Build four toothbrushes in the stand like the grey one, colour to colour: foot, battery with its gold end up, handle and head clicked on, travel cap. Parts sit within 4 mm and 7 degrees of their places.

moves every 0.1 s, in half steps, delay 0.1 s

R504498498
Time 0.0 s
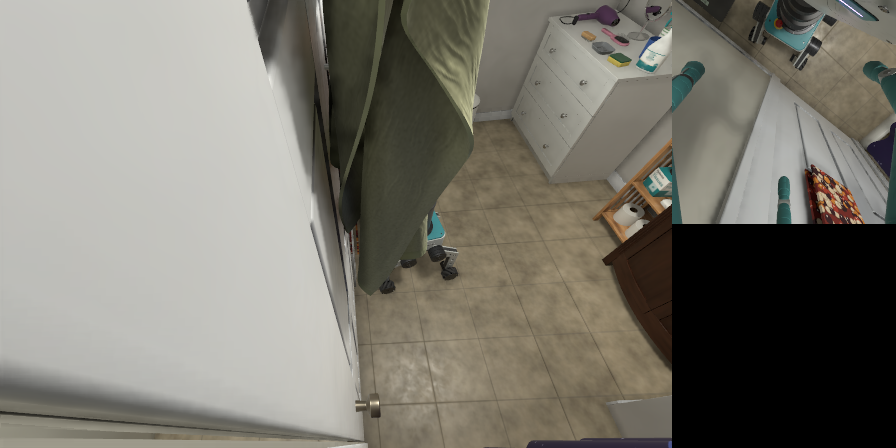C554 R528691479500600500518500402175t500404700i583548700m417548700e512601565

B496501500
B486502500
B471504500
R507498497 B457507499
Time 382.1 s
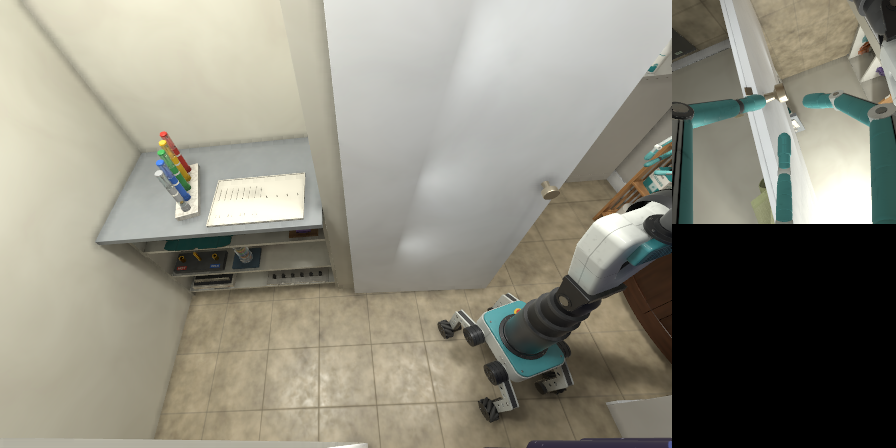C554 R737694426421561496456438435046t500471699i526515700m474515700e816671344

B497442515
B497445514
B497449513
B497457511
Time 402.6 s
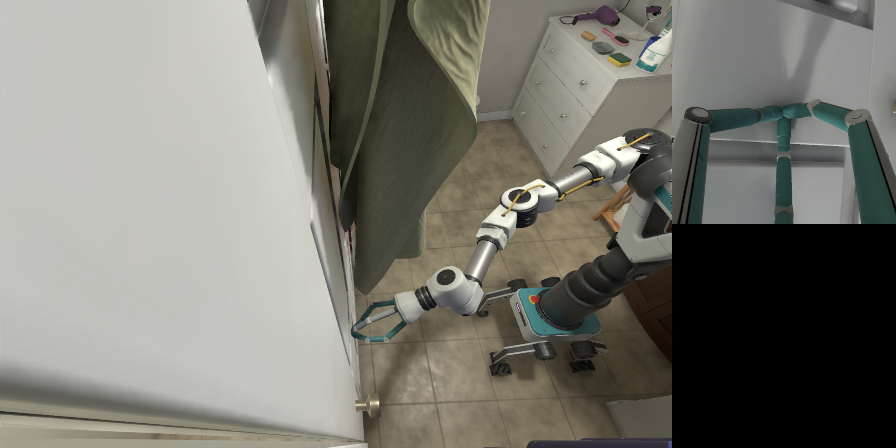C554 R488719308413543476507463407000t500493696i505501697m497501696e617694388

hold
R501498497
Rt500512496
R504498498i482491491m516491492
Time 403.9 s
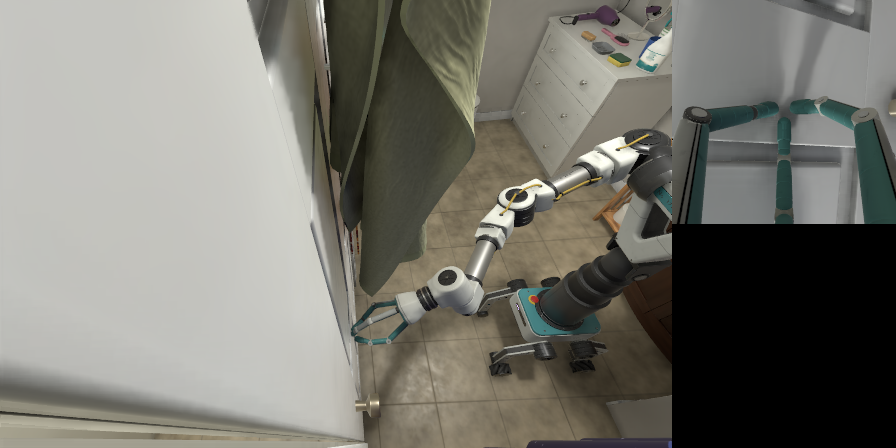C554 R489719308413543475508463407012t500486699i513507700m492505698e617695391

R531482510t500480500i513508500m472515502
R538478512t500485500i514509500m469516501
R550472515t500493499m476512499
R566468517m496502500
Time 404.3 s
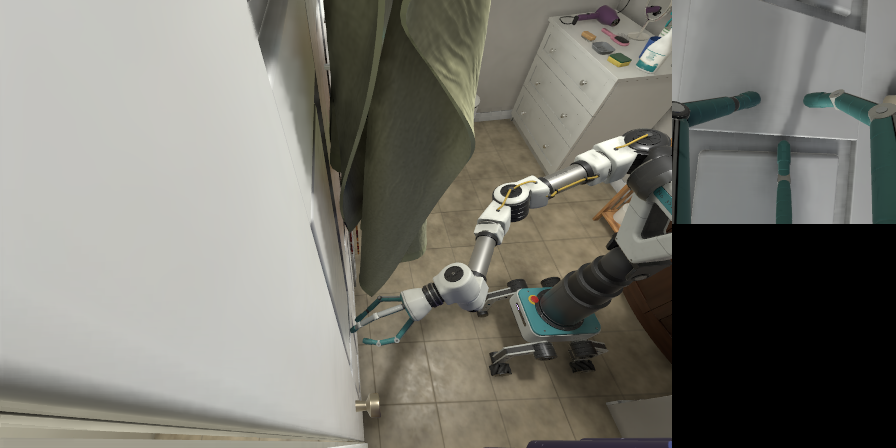C554 R494717310413543475508463407064t500464700i529516700m460523700e616696396

R580460522m509495500e489506568
R587456525m512493500
R589454524m508496500
R591456523
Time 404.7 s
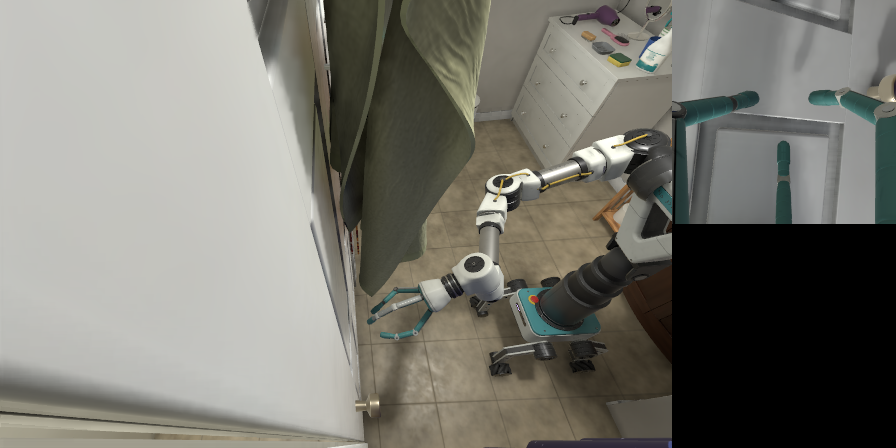C554 R508709314413543475508463407061t500463699i532518700m467519699e614698410

R588456522
R587458523
R568464516
R542478510e497492519
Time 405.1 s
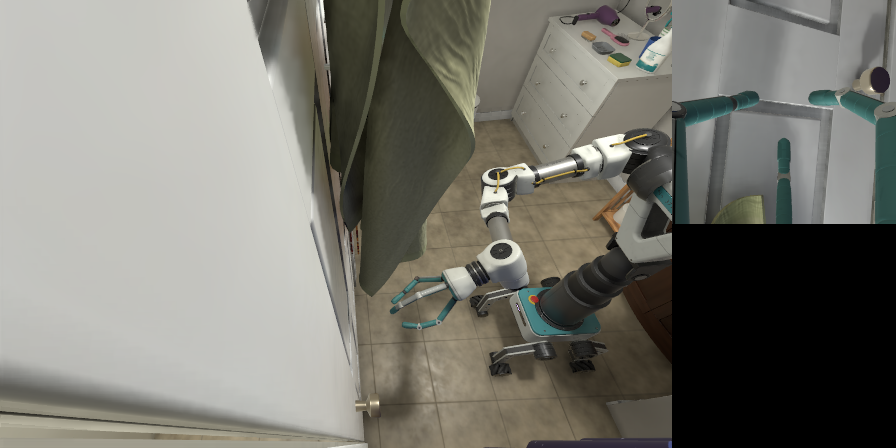C554 R522703318413543475509463408061t500463699i532518700m468518700e613699418

Re497492508
R506496499502500499500
R503498497
hold
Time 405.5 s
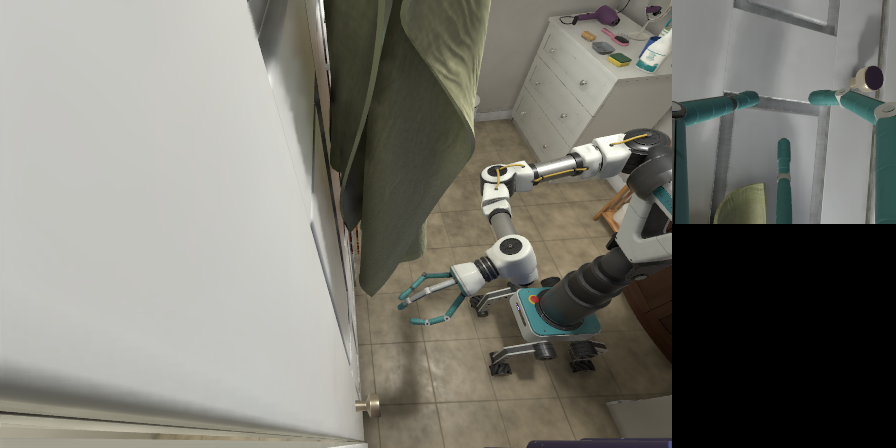C554 R524702318413543475508463407061t500463699i532518700m468518700e613698419

hold
hold
hold
hold
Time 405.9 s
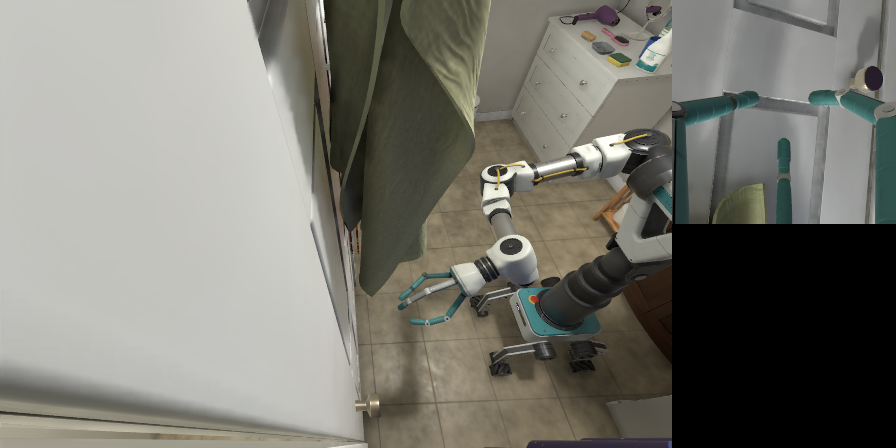C554 R524702318413543475508463407061t500463699i532518700m468518700e613698418

hold
hold
hold
hold
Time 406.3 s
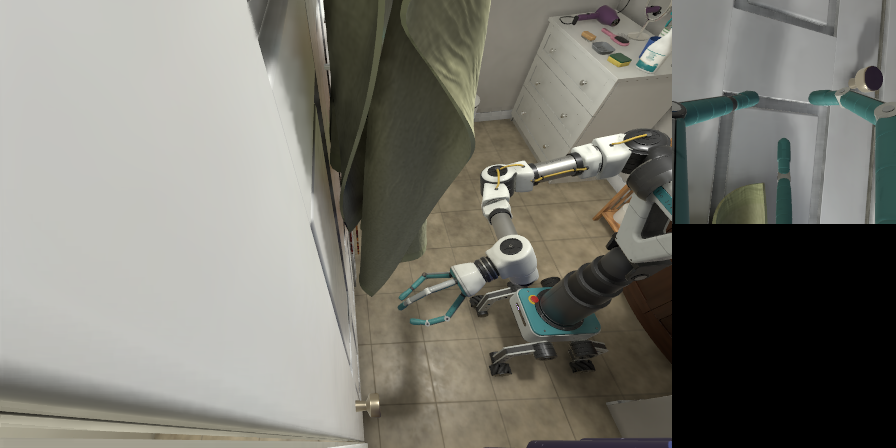C554 R524702318413543475508463407061t500463699i532518700m468518700e613698418

done
